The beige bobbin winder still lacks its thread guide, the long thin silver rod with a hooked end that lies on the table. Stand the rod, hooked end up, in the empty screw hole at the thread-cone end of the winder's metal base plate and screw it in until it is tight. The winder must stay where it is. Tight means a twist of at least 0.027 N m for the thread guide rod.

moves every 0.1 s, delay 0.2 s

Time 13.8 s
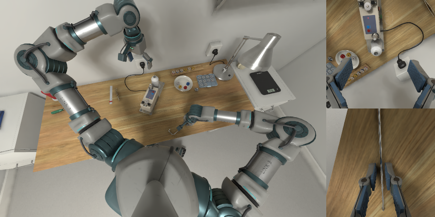C569 R543681293500600500433500575016e609594262 L474607349501600499411501545096e403569314

hold
hold
R500497499
R500490500
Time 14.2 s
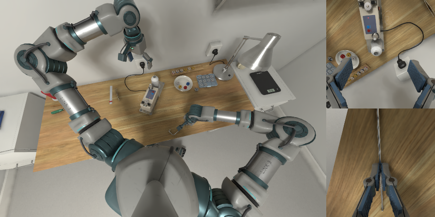C569 R543682293501600500433501575003e608594263 L474607349501600499411501545096e403569314

R499479502500501502500
R498468504500503505500
R497463509499505509500
R495463514498508514500
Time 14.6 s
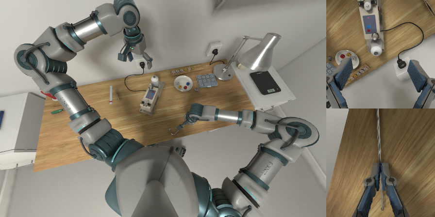C569 R542676294498600500434499575003e610591260 L474607349501600499411501545096e403569314

R493465518497509517500e511503488
R491468521498509517500e506504493
R490471525498509517500
R489474527498509517500
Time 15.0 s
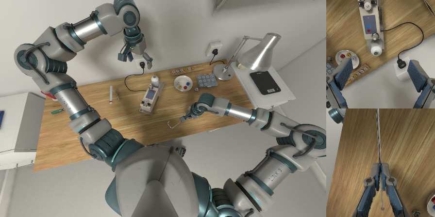C569 R539659302475597498446488584003e614591255 L474607350501600499411501545096e403569314

R489476530498510517500
R488478531498510517500
R487480531498509517500
R487482532498509517500
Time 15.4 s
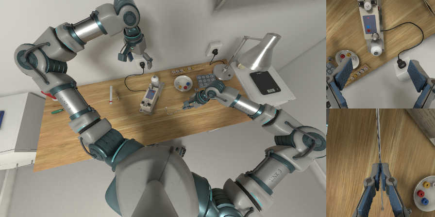C569 R535650313454589499461481590003e614596257 L474607349501600499411501545096e403569314

R486484533498510517500
R486486533499510517500e490519514
R485487534499510517500e489518513
R485489534498510517500
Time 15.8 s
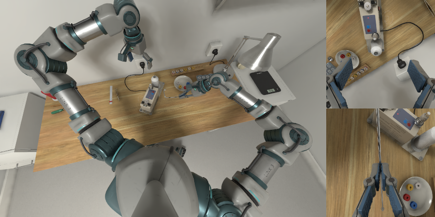C569 R529643328434575504479477595003e611604262 L474607349501600499411501545096e403569314

R485490534498510517500
R484492534499510517500
R483494534499510517500 L500498499500512500460
R483495534498510517500 L500498498500534500460
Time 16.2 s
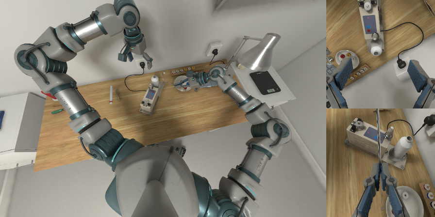C569 R521639345417554513501478597003e605613268 L474607349501600499411501545096e403569314

R482496534498510517500 L500499498500550500460e501508506
R481498533498510517500 L501499499500555500460
R480500532498510517500 L503497503500544500476
R479502531499510517500 L507495512500525500500
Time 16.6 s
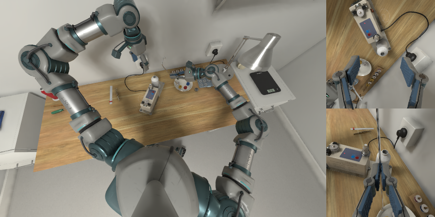C569 R514638361408532524519484597003e595623274 L474607349501600499456501590045e403572316

R477505529499510517500 L512494524501513500500e521494509
R476508526498510517500 L517494535501512500500e531492513
R475511520498509515500 L520495541501513500500e537495516
R476514512499508512500 L521498543501513500500e541499517
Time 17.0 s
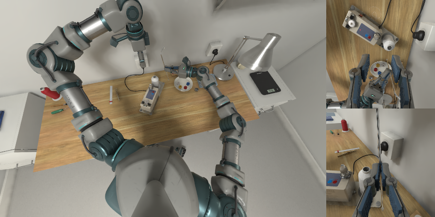C569 R504640374407510536535494593003e580635279 L478605360501600499484501599041e411571320

R480513504499505507500 L518500536501512501500
R487508498500502503500 L513501524501509501500
R493502496 L507500512502506500500
R497500496
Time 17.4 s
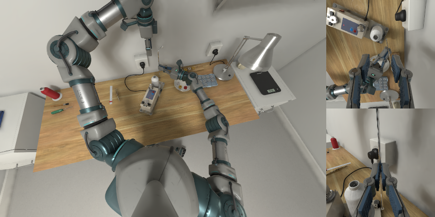C569 R496646378410499543543500590003e571643278 L486605375499600498502502600041e426570325

hold
hold
hold
hold
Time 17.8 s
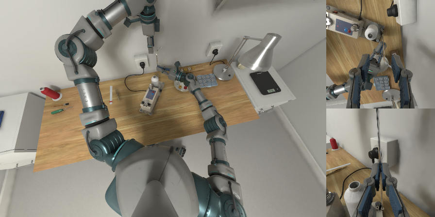C569 R495647377410499543543500590003e571643278 L486606377500600500504500600041e427571326

R500497497
L500497497
R501497497 L501496497
hold
hold
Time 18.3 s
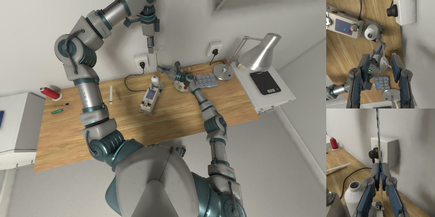C569 R495646377410499543543500590003e571643278 L486605376500600500504500600041e427570325

hold
R493501496
R487503494
R487504494
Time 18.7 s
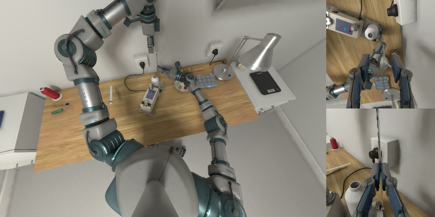C569 R494647377409499542542500591003e571644278 L486605376500600500504500600041e427570325

R492503495
R496501497
hold
L500498498
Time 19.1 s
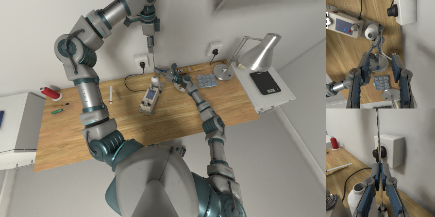C569 R490649376410499543543500590003e569645278 L486605376500600500504500600041e427570325

hold
L500498498500498500500
L500498498500488500500
L500498498500478500500
R501499498 L501498498500473500500e503498499
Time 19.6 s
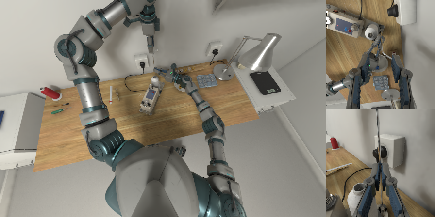C569 R490649376409499543543500591003e569645278 L486605376500600500496500600041e427570325

L501499498501474500500
R501500497 L501503499501481500500
R500500497 L502509499500488500500
R500500498 L502515499500488500500
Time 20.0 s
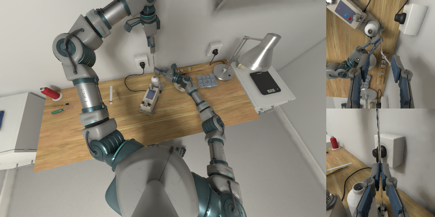C569 R490649376410499543543500590003e569646278 L486607376500600500460500592041e427570325

R500501499 L502519499500486500500e499505502
L502521499500485500500
L502520499500486499500
L501516500500488499500
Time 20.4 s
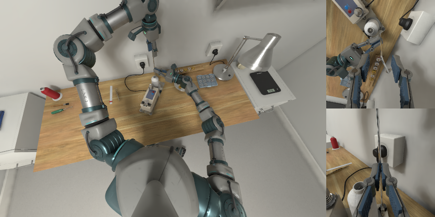C569 R490649376409499542543500591003e569646278 L487616377500600500442500581041e426571326

L500509500501491500500
hold
R501501498 L500499498500499500500
hold
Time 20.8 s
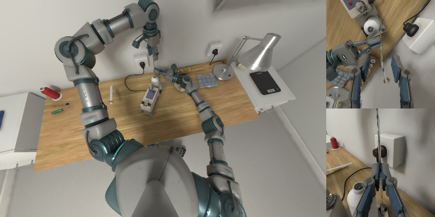C569 R490649376409498542543500591003e569646278 L487619377500600500433500574041e424573327

hold
hold
hold
L501499500
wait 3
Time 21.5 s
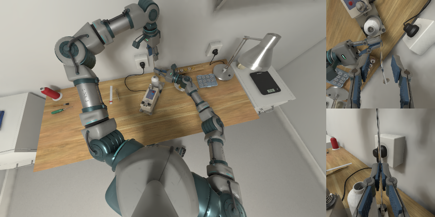C569 R490649376409498543543500591003e569646278 L487620377500600500433500575041e425573327

R501500498
R501499498
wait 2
R501498498 L500498498
R501497498
R501497499
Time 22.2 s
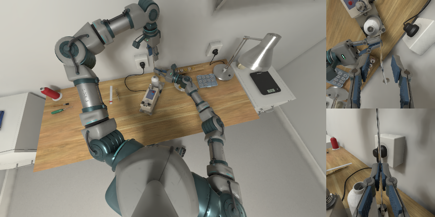C569 R490649376410499543543500590003e569646278 L487620377500600500433500575041e424573326

R500497499
hold
hold
hold
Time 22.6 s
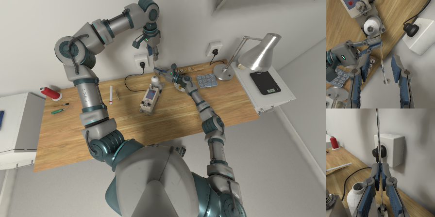C569 R490649376409499543543500591003e569645278 L487620377500600500433500575041e424573326

R500498498
R499498498
hold
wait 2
R501499498
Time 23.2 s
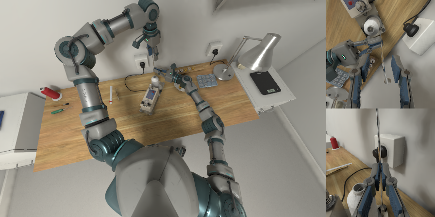C569 R490649376409499543543500591003e569645278 L487620377500600500433500575041e424573326

R501500498
hold
R500499498
R500500498
hold
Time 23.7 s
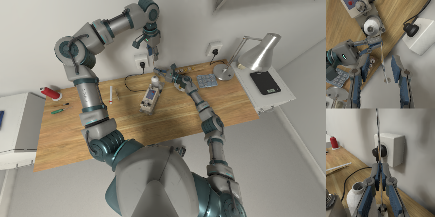C569 R490650376410499543543500590003e569646278 L487620377500600500433500575041e424573326

hold
hold
hold
hold
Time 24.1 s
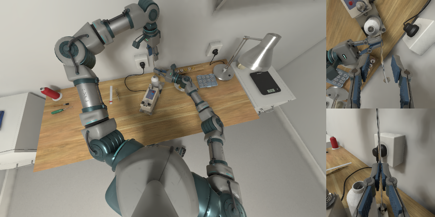C569 R490650376410499543543500590003e568646278 L487620377500600500433500575041e424573326

hold
L499498499500492500483
L499498499500485500460
L499498499500482500500e504497500
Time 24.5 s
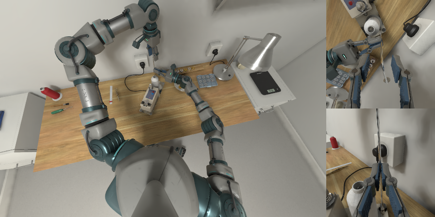C569 R490650376410499543543500590003e568646278 L487620377500600500430500571038e424573326

L500498499500483500500
L501498498500490500500
R500499498500500500510
hold
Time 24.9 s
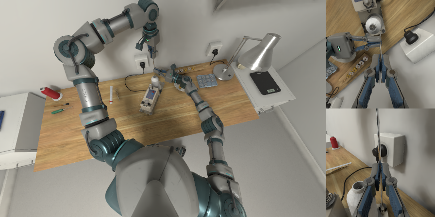C569 R490650376410499543543500591003e568646278 L487620377500600500416500554003e425572326

L501498498500500500500
hold
R502498497 L500498498500504500500
R506498496 L500498498500523500500
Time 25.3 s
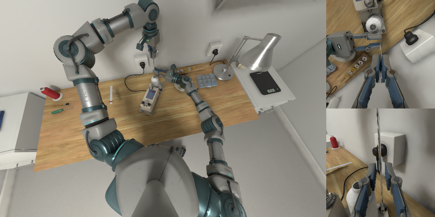C569 R490651376409499542542500591016e568646278 L487620377500600500416500554003e425572326

R510498493 L501498498500543500500e502507504
R518497488 L501498498500553500500
R526496483 L501498498500555500500
R529494480e531502487 L501498498500555500500e502508504
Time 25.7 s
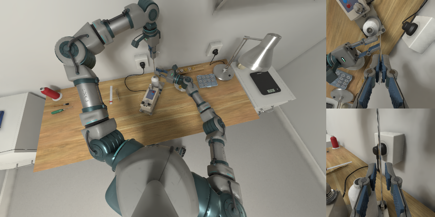C569 R494650373410499543543500590016e574647276 L487620377500600500455500590003e425574327

R528494479e530501486 L501498497500552500500
R527493478e528501485 L501498497500533500500
R525492477e527501484
R524491476e526500484
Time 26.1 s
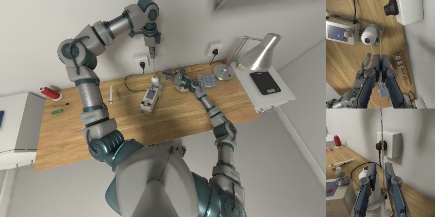C569 R507648364410499543543500590016e589648269 L487620377500600500524500597003e424576327

R523491476e523500484
R517492481e516500488
R510494488e508500493 L500498497500500500500
R504497494e501501499
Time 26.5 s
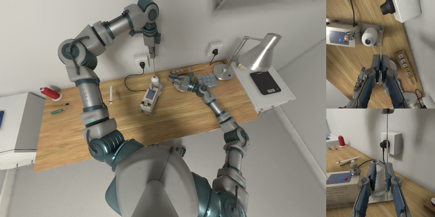C569 R515646357410499543543500590016e600648261 L487620377500600500524500597003e423576328

Re498501501
hold
hold
L500498497500499500534
hold
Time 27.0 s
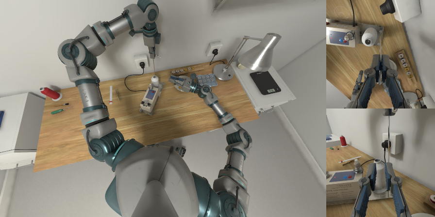C569 R516646355410499543543500590016e601648261 L487620377500600500525500597003e423576328

hold
R500498498
hold
hold
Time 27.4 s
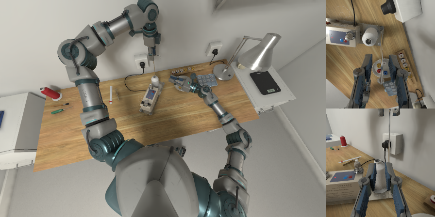C569 R516645356409499543543500591016e601648261 L487620377500600500524500597040e423576328

L503498497500498500500
L509498495500493500500
L513498490500490500500
L515498484500489500500
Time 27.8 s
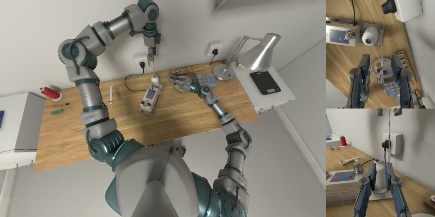C569 R516646356409499543543500591016e601648261 L488620376500600500519500598040e424576328

L511498479500489500500
L504498477500489500500
L496498479500489500500e490496495
L489498482500489500500
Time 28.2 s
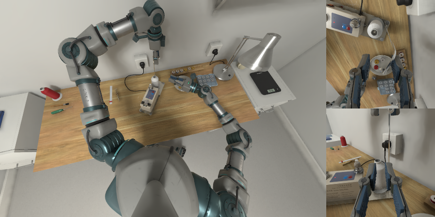C569 R516646356409499542542500591016e601648261 L492620369500600500503500600040e423575327

L484498489500489500500
L481499497499489500500
L482499505499488500500
L486498512500488500500
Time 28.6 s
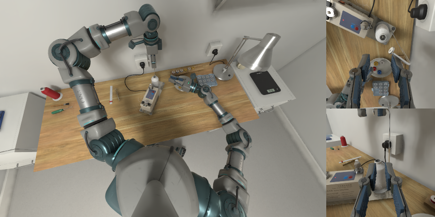C569 R516646356409499542542500591016e601648261 L486620365500600500486500599040e416575325

L493498517500489500500
L500499520500489500500
L509499520500489501500e522497506
L516499517501489501500e527496507
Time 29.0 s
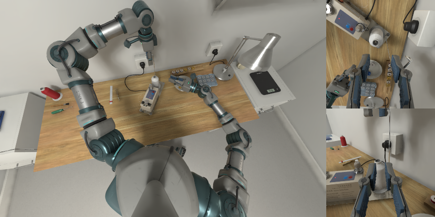C569 R516646356409499543543500591016e601648261 L483620372501600499469501595040e417576326

L522498510501489500500e527497507
L524498503501489500500e525497505
L523498495501489500500
L520498487501489500500
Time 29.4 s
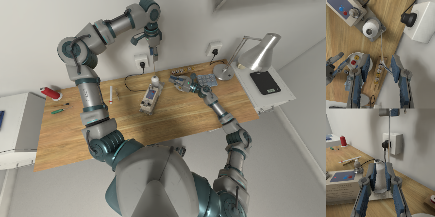C569 R516646356409499543543500591016e601648261 L492620377500600500452500588040e428573328

L514498482501489500500
L506498479500489499500
L498498479500489499500
L490498482500489500500
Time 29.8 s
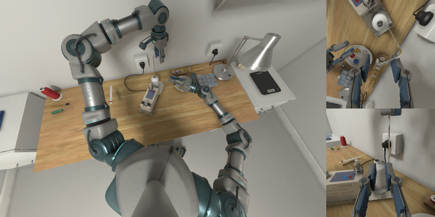C569 R516646356409499542542500591016e601648261 L497620371500600500439500580040e429572327

L485499488500489500500
L481498495500489500500e487499496
L481498503499489500500e491500497
L484498511499489500500
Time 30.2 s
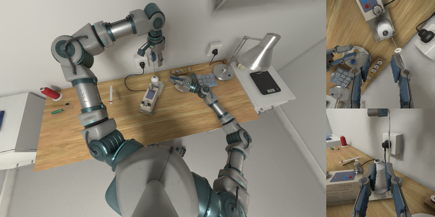C569 R516646356409499542542500591016e601648261 L491620367500600501427500568040e421571325

L489499518500489500500
L496499522500489500500
L504499521500489501500
L513498519501489501500
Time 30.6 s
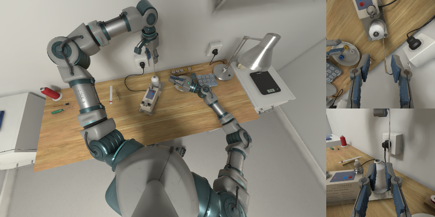C569 R516646356409499543543500591016e601648261 L486620374501600500417501555040e422572325

L519498514501489500500
L523498507501489500500
L523498498501489500500e524496502
L521498490501489500500
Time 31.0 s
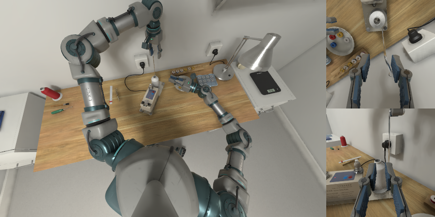C569 R516646356410499543543500591016e601648261 L493620381500600499408500540040e432572328

L515498485501489500500
L508498481501489500500
L499498480500489499500
L491498481500489499500
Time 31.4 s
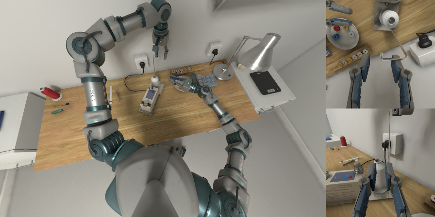C569 R515646356409499542542500591016e601648261 L499620376499600500403499524040e435569327

L484498486500489500500
L480499493500489500500
L480499502499489500500e489500497
L481499510499489500500e496503501
